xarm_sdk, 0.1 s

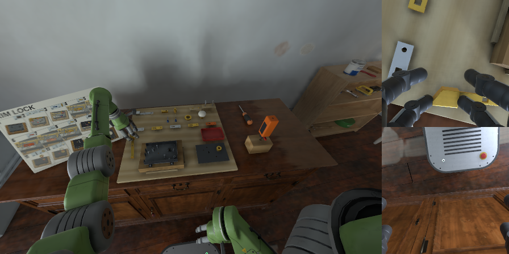R 181 -120 885, 0 0 -100, 9 100 0, 126, tips 18 -74 147, 18 74 147, -18 74 147, -18 -74 147. L 661 241 1008, 0 -26 -96, -96 -26 7, 40, tips 18 28 147, 18 -28 147, -18 -21 150, -18 22 150. Base. Camera 112 -9 1617, 68 -8 -73, -12 -99 0
right.set_servo_cartesian([181.1, -120.5, 885.4, 179.8, -0.1, 175.1])
right.set_gripper_position(850)
right.move_thumb(18.4, -73.9, 146.7)
right.move_index(18.4, 73.7, 146.7)
right.move_middle(-18.4, 73.7, 146.7)
right.move_ring(-18.4, -73.7, 146.7)
left.set_servo_cartesian([661.1, 241.3, 1007.9, 175.9, -14.7, -73.9])
left.set_gripper_position(270)
left.move_thumb(18.4, 28.1, 146.7)
left.move_index(18.4, -28.1, 146.8)
left.move_middle(-18.4, -21.5, 149.7)
left.move_ring(-18.4, 22.4, 150.0)
base.move(0.0, 0.0, 0.0)

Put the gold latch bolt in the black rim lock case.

right.set_servo_cartesian([181.1, -120.6, 885.2, 179.8, -0.1, 175.1])
left.set_servo_cartesian([661.4, 240.7, 1016.9, 175.8, -14.7, -73.9])
left.set_gripper_position(269)
left.move_thumb(18.4, 28.5, 146.7)
left.move_index(18.4, -28.4, 146.8)
left.move_middle(-18.4, -9.1, 146.4)
left.move_ring(-18.4, 10.2, 146.7)
base.move(0.1, 0.0, 0.0)
